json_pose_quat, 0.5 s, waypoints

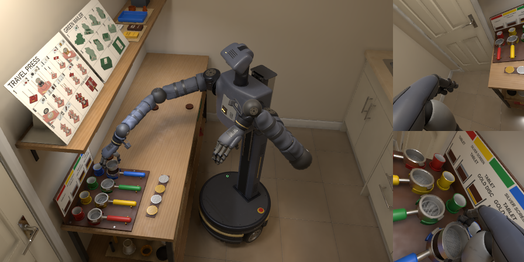R 756 -234 94, 0 0 -100, 100 -1 0, 58, tips 15 8 124, 24 82 125, 7 81 126, -10 43 56, -22 41 51. L 420 351 484, 0 0 -100, -100 0 0, 96, tips 15 12 123, 21 -106 124, 4 -106 125, -13 -107 122, -28 -104 102. Base. Camera 1041 1074 1440, -41 -63 -66, -83 56 -1
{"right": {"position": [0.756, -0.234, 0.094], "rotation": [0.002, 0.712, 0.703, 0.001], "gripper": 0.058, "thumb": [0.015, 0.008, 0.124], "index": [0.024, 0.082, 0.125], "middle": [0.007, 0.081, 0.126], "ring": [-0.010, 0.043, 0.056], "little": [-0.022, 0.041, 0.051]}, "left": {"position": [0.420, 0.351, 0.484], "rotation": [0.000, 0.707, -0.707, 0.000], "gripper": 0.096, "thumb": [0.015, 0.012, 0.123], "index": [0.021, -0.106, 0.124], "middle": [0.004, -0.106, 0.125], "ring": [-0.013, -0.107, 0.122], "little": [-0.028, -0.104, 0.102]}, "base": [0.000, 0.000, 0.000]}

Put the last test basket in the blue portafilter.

{"right": {"position": [0.760, -0.234, 0.075], "rotation": [0.040, 0.711, 0.702, -0.006], "gripper": 0.043, "thumb": [0.015, 0.022, 0.123], "index": [0.023, 0.076, 0.125], "middle": [0.007, 0.073, 0.124], "ring": [-0.011, 0.042, 0.056], "little": [-0.021, 0.041, 0.052]}}
